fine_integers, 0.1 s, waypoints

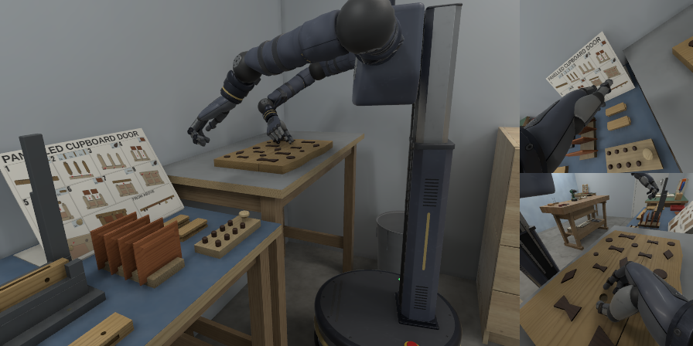R 394 -177 883, -64 3 -77, 3 100 1, 14, tips 15 26 124, 16 67 125, 7 44 73, -10 41 65, -22 40 59. L 467 385 973, 0 0 -100, -100 0 0, 0, tips 64 -96 80, 23 -81 105, 5 -84 111, -13 -78 106, -32 -69 91. Base. Camera 92 1173 1133, 30 -91 -27, -95 -30 -5
39386,-17650,88348,-248,-24424,-290,1414,1516,2618,12404,1560,6711,12539,652,4354,7342,-999,4061,6511,-2157,3957,5856,46672,38491,97257,-22177,22207,16,0,6417,-9604,7968,2325,-8065,10482,451,-8416,11084,-1341,-7800,10594,-3150,-6855,9109,0,0,0

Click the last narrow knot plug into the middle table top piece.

39349,-17655,88311,-230,-24524,-306,1403,1531,2600,12407,1553,6710,12535,647,4365,7317,-1001,4064,6611,-2122,3964,5848,46732,38423,97170,-22176,22206,16,0,6364,-9650,7920,2327,-8052,10478,448,-8421,11078,-1340,-7787,10590,-3160,-6920,9172,-13,1,-1
